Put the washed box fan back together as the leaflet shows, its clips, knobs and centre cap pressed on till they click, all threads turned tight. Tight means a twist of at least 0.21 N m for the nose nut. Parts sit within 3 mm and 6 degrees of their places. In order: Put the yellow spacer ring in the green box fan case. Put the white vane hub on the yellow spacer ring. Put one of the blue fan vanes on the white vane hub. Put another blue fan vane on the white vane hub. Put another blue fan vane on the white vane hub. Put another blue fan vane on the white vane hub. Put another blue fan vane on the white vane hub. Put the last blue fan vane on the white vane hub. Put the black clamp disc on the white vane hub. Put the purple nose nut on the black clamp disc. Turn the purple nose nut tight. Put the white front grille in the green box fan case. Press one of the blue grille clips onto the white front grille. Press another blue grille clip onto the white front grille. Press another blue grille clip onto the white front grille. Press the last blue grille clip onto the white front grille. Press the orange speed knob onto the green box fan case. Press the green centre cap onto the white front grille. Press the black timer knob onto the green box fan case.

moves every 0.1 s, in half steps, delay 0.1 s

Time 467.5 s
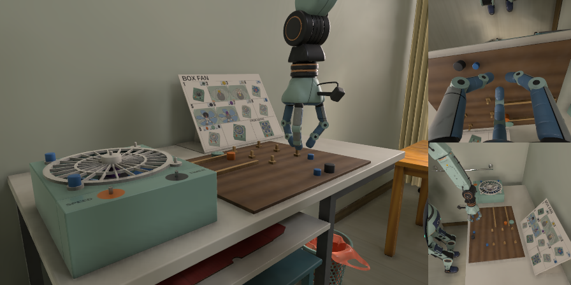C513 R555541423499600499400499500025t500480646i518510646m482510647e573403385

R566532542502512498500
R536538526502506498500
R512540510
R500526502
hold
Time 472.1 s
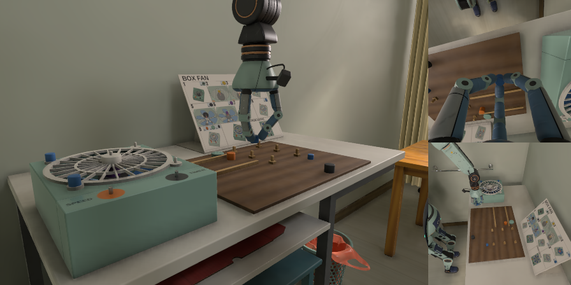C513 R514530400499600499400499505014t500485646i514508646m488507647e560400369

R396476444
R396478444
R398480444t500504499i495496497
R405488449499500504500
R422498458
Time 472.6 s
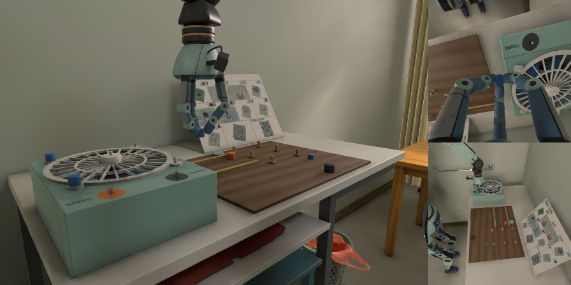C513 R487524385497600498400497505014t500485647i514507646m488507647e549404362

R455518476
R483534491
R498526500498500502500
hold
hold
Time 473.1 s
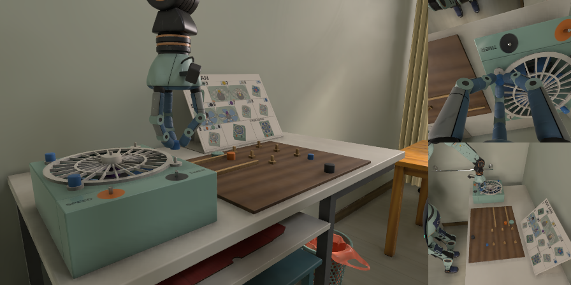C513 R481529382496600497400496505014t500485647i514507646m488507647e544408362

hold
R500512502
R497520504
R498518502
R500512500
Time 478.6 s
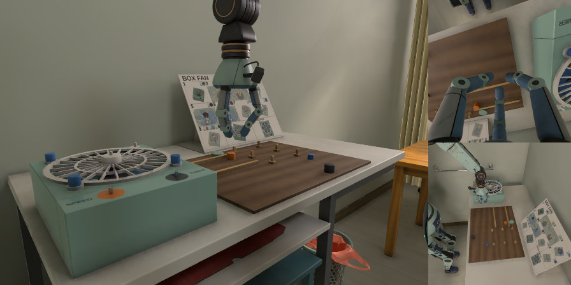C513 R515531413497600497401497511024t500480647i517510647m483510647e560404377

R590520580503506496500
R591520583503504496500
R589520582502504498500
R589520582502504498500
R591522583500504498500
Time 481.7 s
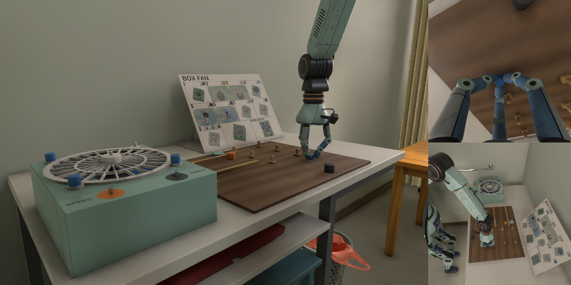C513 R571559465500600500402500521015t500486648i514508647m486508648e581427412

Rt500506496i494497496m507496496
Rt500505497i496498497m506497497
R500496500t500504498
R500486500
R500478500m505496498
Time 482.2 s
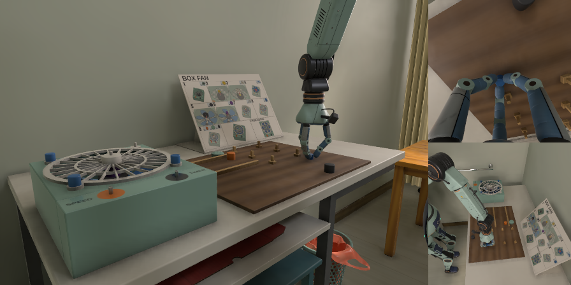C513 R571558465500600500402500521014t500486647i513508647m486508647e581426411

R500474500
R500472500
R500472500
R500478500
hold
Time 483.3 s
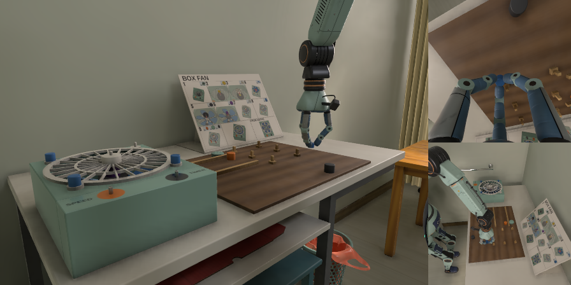C513 R571547465500600500402500521014t500486647i513508646m486508647e582419406

R443470476
R415476465500504500500
R395478460500504500500
R386480454500504500500
R386482454500504500500
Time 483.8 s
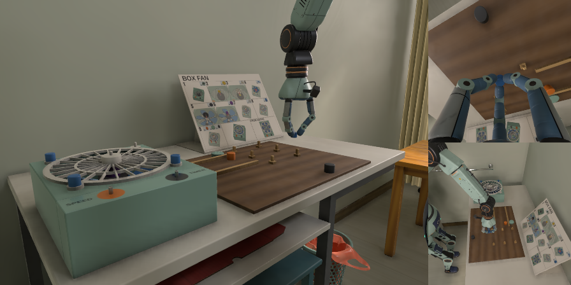C513 R550539456500600500403500524014t500486647i513508646m486508647e571414398

R386482454498504500500
R388480454498504500500i495497498m507497497
R386480454500504502500i494497497m507496496
R384482454500504502500
R388482454500506500500
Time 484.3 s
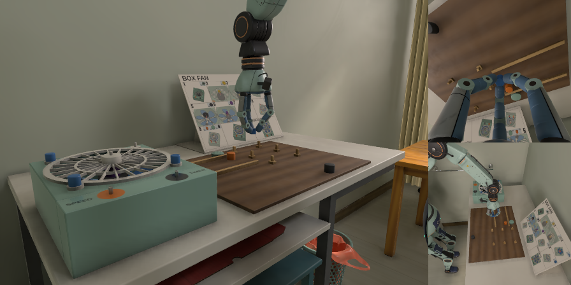C513 R518534443501600500404501528014t500486647i513508646m487508647e557415389

R386480456i496498498m505497498
R388480456500504502500i495498498m506497498
R386482454500504502500
R386482454498504502500i495497498m507496497
R386482454498504502500i496497498m506496497
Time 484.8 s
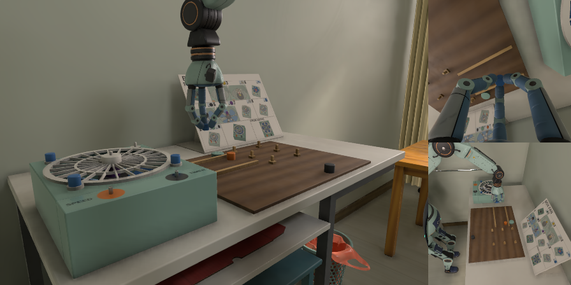C513 R487528430501600500405501532014t500486647i513508646m486508647e543421383

R386480456500504502500i495497498
R388480456500504500500t500505498m507496496
R398488458500504500500
R413498465500504502500i494497497
R446518481m506496497
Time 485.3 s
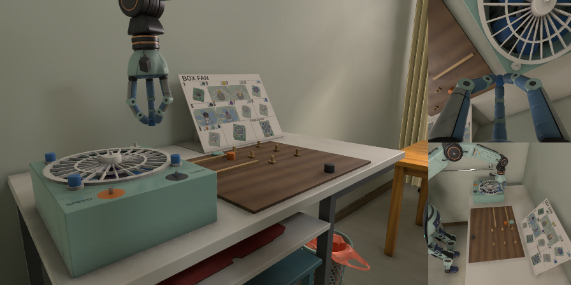C513 R457524418501600499407502536014t500486647i513508647m487508647e528436377

R481534493
R498526500
hold
hold
R500500500t500504498i496498498m505497498
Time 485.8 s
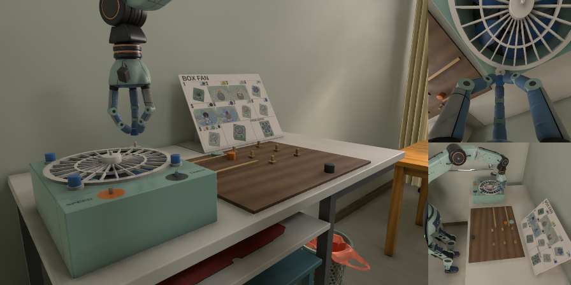C513 R453529416501600499407501536014t500486647i513508646m487508647e526440377

R500502500
R500512500500500498500
R498520500499502496500
R498520500
R500514500500500498500
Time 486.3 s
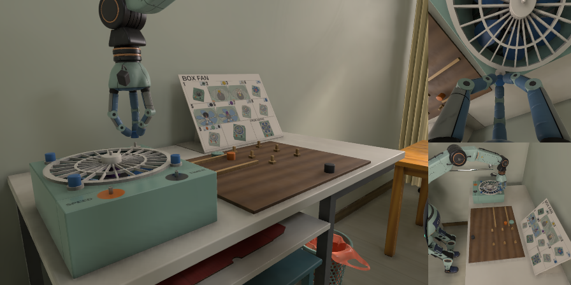C513 R453532416502600498407503537014t500486647i513508646m486508647e525444378

R500510500
R500510498
R500508500
hold
hold
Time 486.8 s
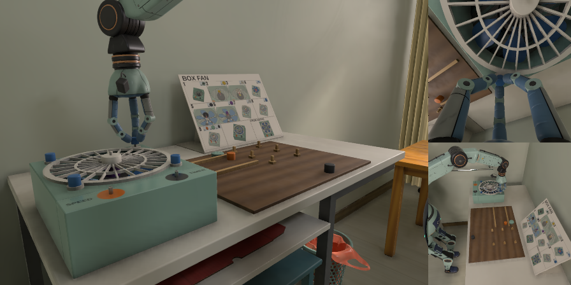C513 R453534416503600499407503537014t500486647i513508646m486508647e524445378

hold
R500504500t500506497i492496496m509495495
R500510500t500509496i489494494m513493493
R500514500m513492493
R500514500i489494494
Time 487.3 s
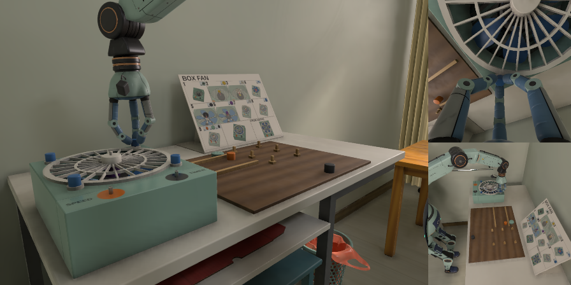C513 R453536416503600499407503537013t500487647i513508646m487507646e524446378

R500516500t500510496i488494494
R500520500t500511495i487493493m515492492
Rt500512494i486492492m516491490
Rt500513494i485492492m517491491
Rm516491491
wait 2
R498506500
R498502500
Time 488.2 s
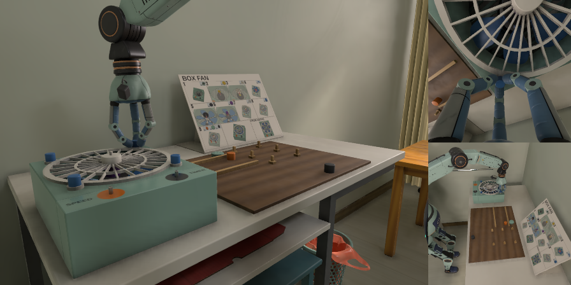C513 R453537416503600499407503537011t500487646i512507646m488507646e524446378

R498496500
R498494500
R498494500
hold
hold
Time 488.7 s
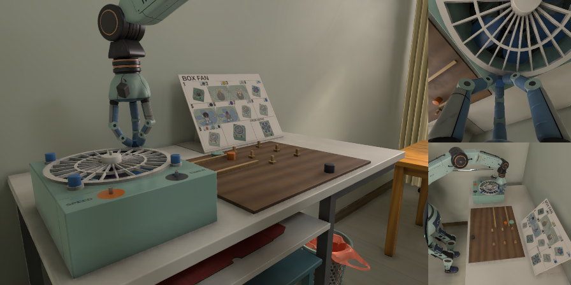C513 R453536416503600499407503537012t500487647i512507646m487507646e524446378

hold
Rt500507497i492496496m509495496
Rt500501500i499500500m501500500
R500496500t500498500i502501500m498501500
Rt500496499i504502499m497502499
Rt500493499i506503499m495503499
Ri504503500
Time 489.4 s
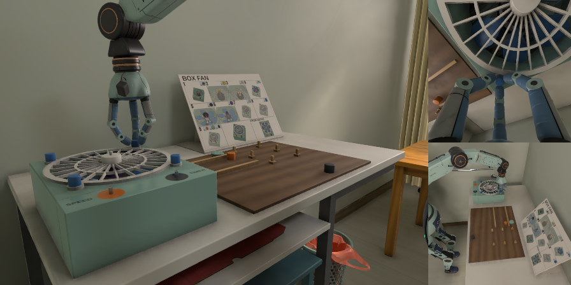C513 R453536416503600499407503537021t500481647i516509646m484509646e524445378

Rt500497500i502501501m498501500
hold
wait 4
R500480500
R502460500
R511454508500502500500
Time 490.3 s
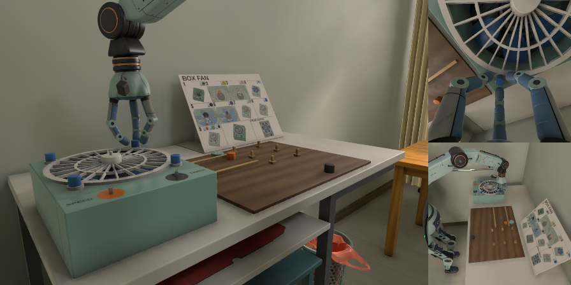C513 R453533416503600499407503537027t500478647i518510647m482510646e525443378

R525462521500504500500t500497500i503502500m497502500
R549478543500508500500
R572498563500512500500t500498500
R586512576500516500500
R592520581502516502500
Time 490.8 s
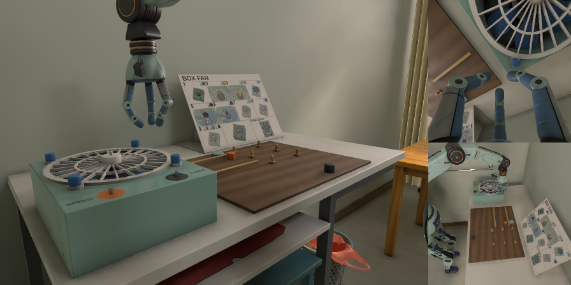C513 R465527427502600499410503543033t500476647i521512647m479512646e534434384

R592526579502516502500
R588530576500516500500
R588532578500516500500
R588534578502516500500
R590534578502516500500
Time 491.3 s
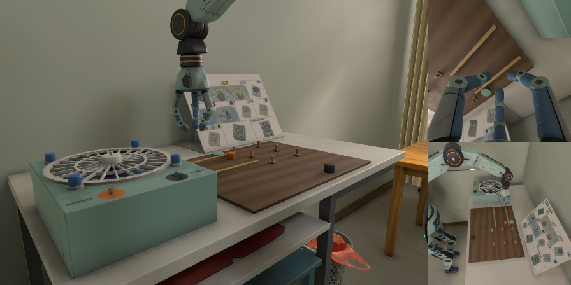C513 R490535449500600499418501557033t500476647i521512647m479512646e545432395

R587532574502516500500
R578534566502514500500
R564536556502512500500
R537540533
R512542512
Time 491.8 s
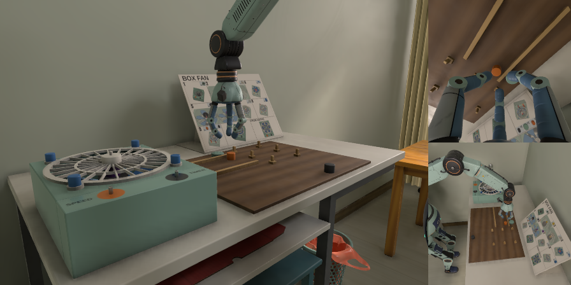C513 R511544467500600500426500567033t500476647i521512647m479512646e553438405

R500526502
hold
R500500498
hold
R498502500
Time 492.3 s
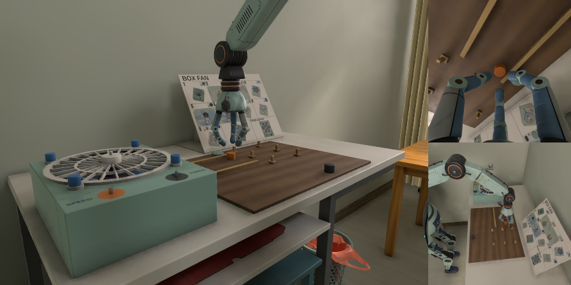C513 R511549468500600500426500567033t500476647i521512647m479512646e553440406

R496514497
R497526493498502500500
R497528493
R499526496
R500522498
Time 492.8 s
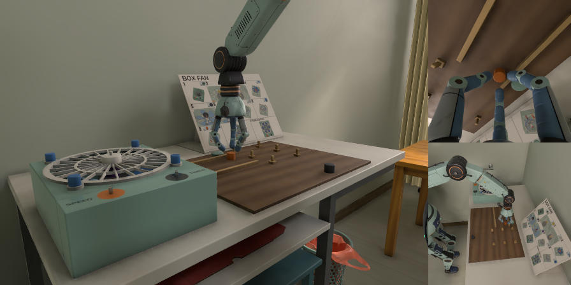C513 R511554466500600499426500568033t500476647i521512647m479512646e551443407

R500518498
R500510500
hold
hold
Rt500506500i496498500m504498500
hold
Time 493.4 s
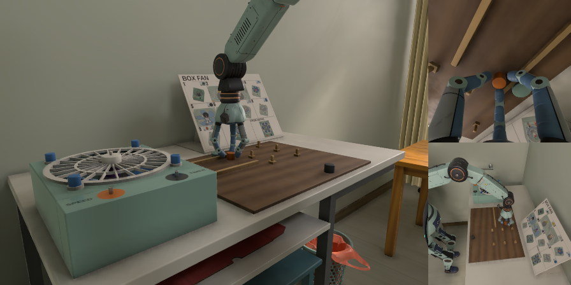C513 R511557466500600500427500568033t500476647i521512647m479512646e551445407

Rt500506500i496497500
Rt500506500i496497500m504498500
Rt500501500i496497500m499500500
Rt500502499i498499499m502498499
Rt500505497i494497497m506496497
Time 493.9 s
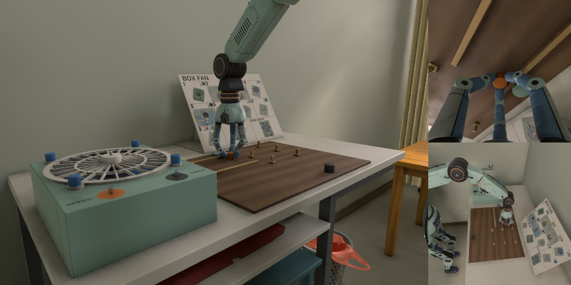C513 R511557466500600500427500568023t500482648i517509647m481511647e551445407

Rt500505498i496498498m505497498
Rt500504498
R500490500
R500482500
R500476500
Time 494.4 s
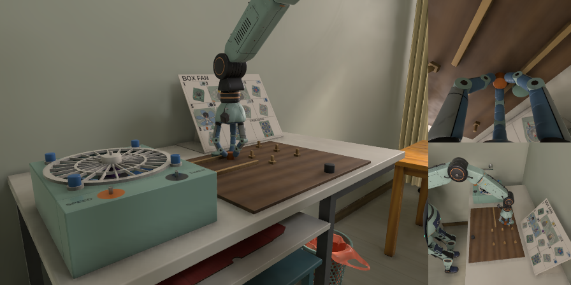C513 R511556466500600500427500568022t500483647i516510647m482511646e551444407

R500472500
R500470500
R500474500
R500484500i496498498m505497498
R500494500
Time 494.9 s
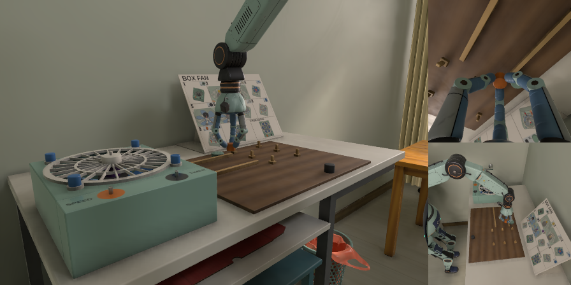C513 R511549466500600500427500568022t500483647i516510647m482511646e552439406

Ri496497498
hold
R500498500
R500480498i495497498m506497498
R497460493
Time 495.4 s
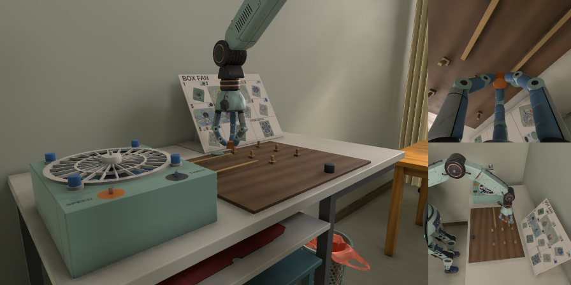C513 R511548466500600499427500568022t500483647i516509647m482511646e552438405

R489458472
R477464443
R466464417
R457466395
R455468387500500500500
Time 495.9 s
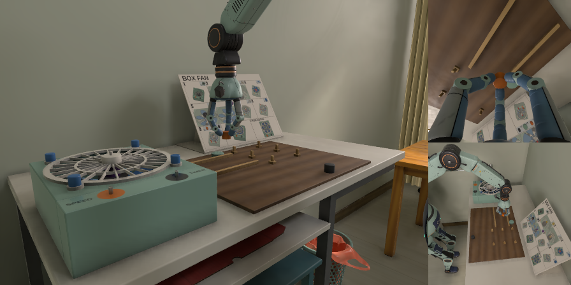C513 R505537452500600500427500568022t500483647i516509647m482511647e551424394

R454468389i494498497m505496497
R454466389
R455466387
R453470386
R452474388
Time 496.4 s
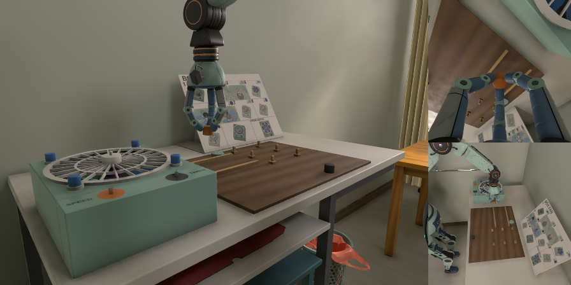C513 R492528420500600501427499568022t500483647i516510646m482510646e548412377

R453480386498500502500i496497498
R453486384
R453490386
R453492386
R453496384500500502500
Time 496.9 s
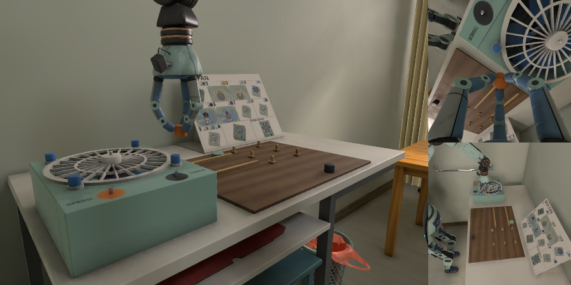C513 R479524389499600500427499568022t500483647i516509646m482510646e543408362

R451496384
R451496384
R453498386
R457502397
R464508415
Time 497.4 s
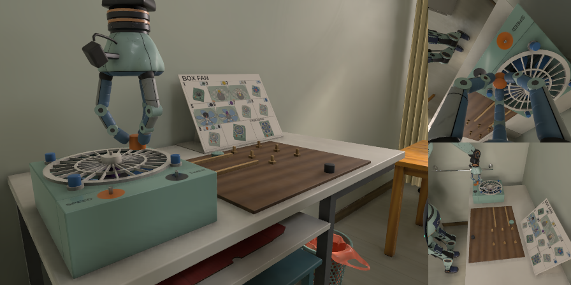C513 R466523357499600500427499568022t500483647i516509646m482510646e537410348

R478524450
R493536483
R500526498
R502510500
hold
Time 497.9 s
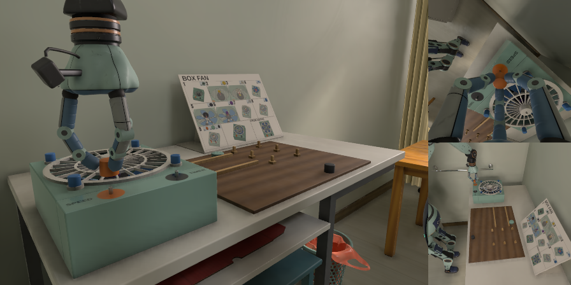C513 R462529347499600500427499568022t500483647i516509646m482510646e533414345

hold
R498510502498500498500
R496520501499498496500
R496520499499498496500
R498514500
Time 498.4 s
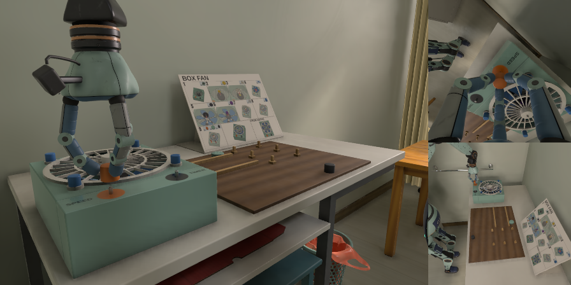C513 R462532347501600499426501567022t500483647i516509646m482510646e530416345

R500510500
R500510500
R500508500
hold
hold
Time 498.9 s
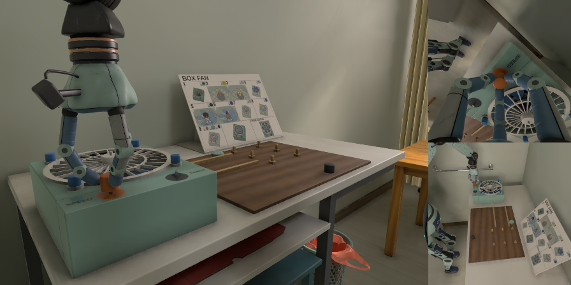C513 R462534347501600499426502567022t500482647i516509646m482510646e529417346

hold
R500506500t499509496i490495495m511494495
R500512500t499515493i483490491m518490491
R500514500t499517491i480488488m521488487
R500514500
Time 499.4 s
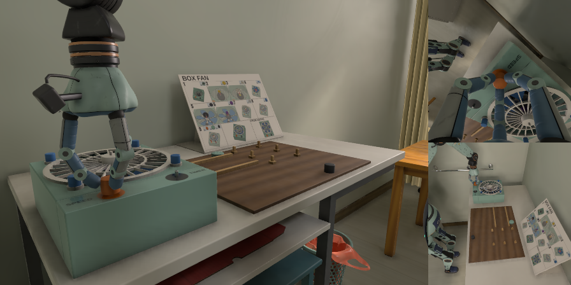C513 R462536347501600499426502567020t500484646i515508646m483510646e529418346

R500516500t499516492i481490489
R498518500
Rm519488489
hold
hold
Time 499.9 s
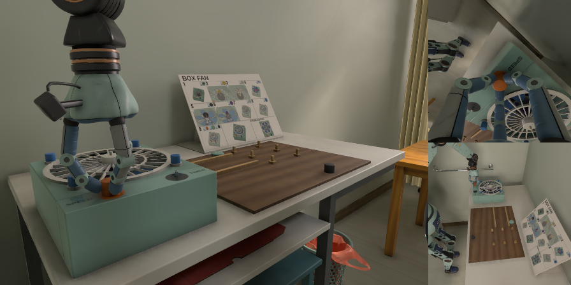C513 R462537347501600499426501567018t500484645i514507645m483510645e528419346

R500510500
R500504500
R498498500
R498494500t500516492i481490489m520488489
R498494500
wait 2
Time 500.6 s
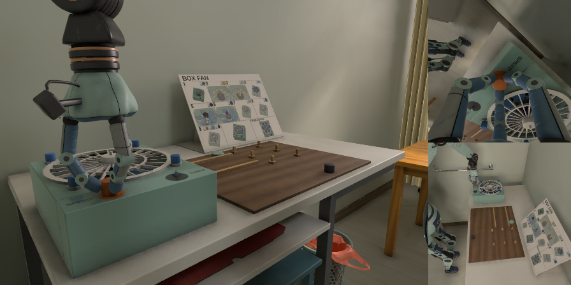C513 R462537347501600499426502567019t500484646i514508645m483510646e528419346

Rt500508496i490495495m511494495
R500494500t500501500i499500500m501500500
Rt500498500i502501500m498501500
Rt500496500i503502500m497502500
Rt500492499i505503499m495503499
Rt500492500i506504500m494503500
Rm498501501
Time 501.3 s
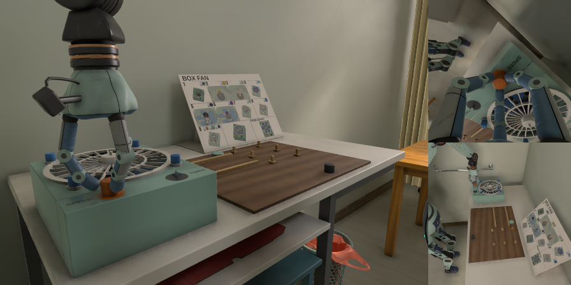C513 R462536347501600499426502567031t500477646i519511645m478513646e529418346

Rt500498501i503502501
Ri501501501
hold
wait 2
R500478500
R499458504
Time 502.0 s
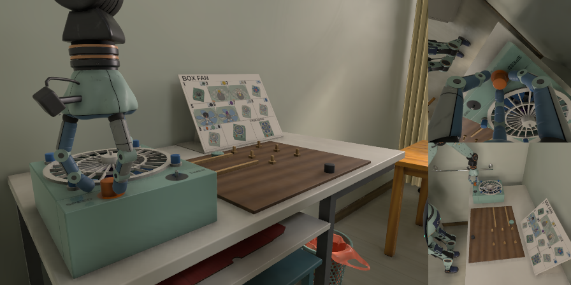C513 R462534347501600499426502567037t500473647i523513647m477513647e530417345

R505456517500498500500
R510462534500494500500t500495500i505503500m495503500
R521480567500486500500t500492500i507504500m493504500
R529494600500480500500
R533502615500478500500
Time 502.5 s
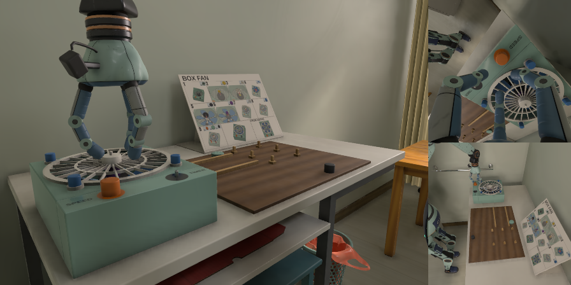C513 R466527361500600499420501560051t500466647i529517647m471517647e535412352

R535502618500476500500
R534502620500476500500
R534504620500476500500
R534504620502476498500
R536504620502478498500
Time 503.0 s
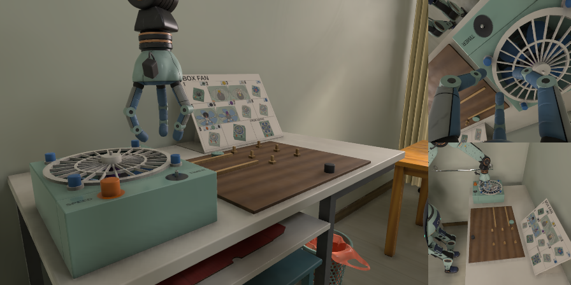C513 R475527394501600499408501540053t500465647i530517647m470517647e540414367

R536506620502478500500
R535512618502476500500
R535518618500476500500
R533524617500476500500
R533528617502478500500
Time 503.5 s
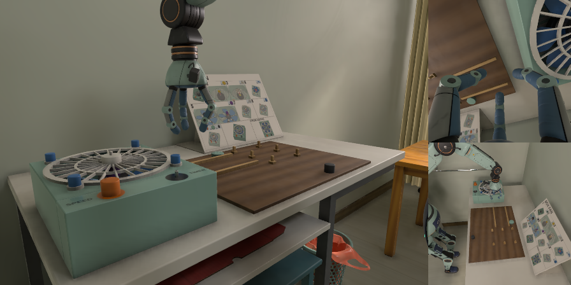C513 R485531428501600498402501518053t500465647i530517647m470517647e543422383

R533530615502478500500
R533530615502476500500
R533532615502476500500
R533532615502478502500
R533532613502478502500
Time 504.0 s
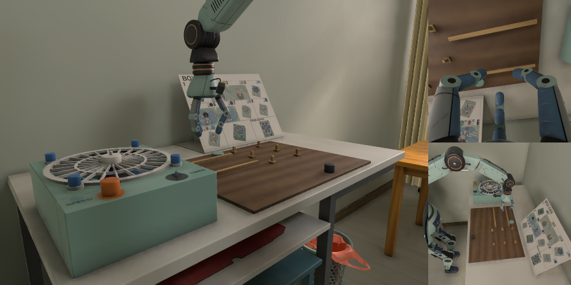C513 R494539460500600499400500496053t500465647i530517647m470517647e545440400

R528534598502482500500
R519538576502486500500
R511544542502492500500
R504544515
R498526502
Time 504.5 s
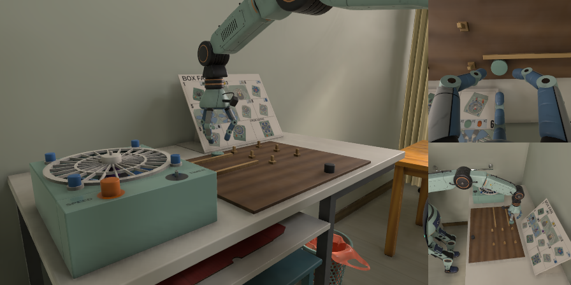C513 R499550477500600499401500485053t500465647i530517647m470517647e547460410

R498508500502500500500
hold
hold
R500514498
R500528498
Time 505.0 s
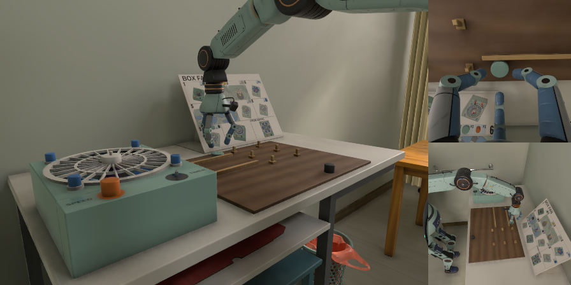C513 R499552477500600500401500485053t500465647i530517647m470517647e547461410

R500532498
R500528498
R500524498
R500516500
R500510500
